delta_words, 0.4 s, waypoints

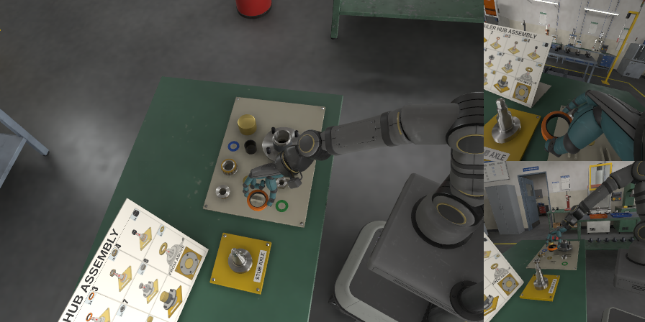R -89 920 382, -24 83 -50, -90 0 44, 34, tips 12 7 105, 12 71 106, 5 37 54. Base. Camera 1059, -12 88 47, 99 14 0

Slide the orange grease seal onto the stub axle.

R left 50 up 5 near 100 ccw 11 close 14t502507500i501494500m500500500 B500500500
